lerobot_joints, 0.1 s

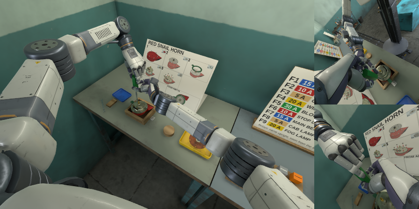R joints 58 -15 -82 49 -3 -12 139, 591 356 164, -4 95 -31, 100 4 0, 10, tips 15 29 124, 16 65 125, 6 44 71, -10 41 63, -21 39 57. L joints 88 43 -93 46 126 -101 -113, 592 358 207, 0 0 -100, 47 88 0, 24, tips 16 -19 124, 15 -74 126, 6 -43 73, -10 -41 64, -22 -39 57. Torso joints 777. Base. Head 24 48. Camera 122 32 647, 61 27 -74, 41 -91 0
{"right_j1.pos": 57.8, "right_j2.pos": -15.5, "right_j3.pos": -82.0, "right_j4.pos": 48.6, "right_j5.pos": -2.5, "right_j6.pos": -11.7, "right_j7.pos": 139.4, "right_grip.pos": 11, "right_thumb_x.pos": 15.3, "right_thumb_y.pos": 29.4, "right_thumb_z.pos": 123.9, "right_index_x.pos": 15.5, "right_index_y.pos": 65.4, "right_index_z.pos": 124.9, "right_middle_x.pos": 6.3, "right_middle_y.pos": 44.1, "right_middle_z.pos": 71.4, "right_ring_x.pos": -10.0, "right_ring_y.pos": 40.5, "right_ring_z.pos": 62.8, "right_little_x.pos": -20.9, "right_little_y.pos": 38.8, "right_little_z.pos": 56.7, "left_j1.pos": 87.6, "left_j2.pos": 42.7, "left_j3.pos": -92.9, "left_j4.pos": 45.8, "left_j5.pos": 125.8, "left_j6.pos": -100.8, "left_j7.pos": -112.8, "left_grip.pos": 25, "left_thumb_x.pos": 15.6, "left_thumb_y.pos": -19.3, "left_thumb_z.pos": 124.2, "left_index_x.pos": 15.4, "left_index_y.pos": -73.8, "left_index_z.pos": 125.6, "left_middle_x.pos": 6.0, "left_middle_y.pos": -43.3, "left_middle_z.pos": 72.9, "left_ring_x.pos": -10.0, "left_ring_y.pos": -40.5, "left_ring_z.pos": 64.2, "left_little_x.pos": -21.8, "left_little_y.pos": -39.0, "left_little_z.pos": 56.7, "t1.pos": 777.4, "forward.pos": 0.0, "left.pos": 0.0, "turn_left.pos": 0.0, "pan.pos": 24.0, "tilt.pos": 48.0}

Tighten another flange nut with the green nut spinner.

{"right_j1.pos": 57.8, "right_j2.pos": -15.5, "right_j3.pos": -82.0, "right_j4.pos": 48.6, "right_j5.pos": -2.6, "right_j6.pos": -11.7, "right_j7.pos": 139.4, "right_grip.pos": 0, "right_thumb_x.pos": 16.4, "right_thumb_y.pos": 41.2, "right_thumb_z.pos": 120.6, "right_index_x.pos": 16.5, "right_index_y.pos": 53.6, "right_index_z.pos": 122.0, "right_middle_x.pos": 6.3, "right_middle_y.pos": 44.1, "right_middle_z.pos": 69.1, "right_ring_x.pos": -10.0, "right_ring_y.pos": 40.6, "right_ring_z.pos": 60.4, "right_little_x.pos": -20.0, "right_little_y.pos": 39.8, "right_little_z.pos": 54.3, "left_j1.pos": 87.6, "left_j2.pos": 42.7, "left_j3.pos": -92.9, "left_j4.pos": 45.8, "left_j5.pos": 125.8, "left_j6.pos": -100.8, "left_j7.pos": -112.9, "left_grip.pos": 25, "left_thumb_x.pos": 14.7, "left_thumb_y.pos": -19.4, "left_thumb_z.pos": 124.2, "left_index_x.pos": 15.4, "left_index_y.pos": -73.6, "left_index_z.pos": 125.6, "left_middle_x.pos": 6.5, "left_middle_y.pos": -43.5, "left_middle_z.pos": 73.8, "left_ring_x.pos": -10.1, "left_ring_y.pos": -40.5, "left_ring_z.pos": 65.6, "left_little_x.pos": -21.5, "left_little_y.pos": -39.1, "left_little_z.pos": 57.9, "t1.pos": 777.4, "forward.pos": 0.0, "left.pos": 0.0, "turn_left.pos": 0.0, "pan.pos": 23.9, "tilt.pos": 48.0}
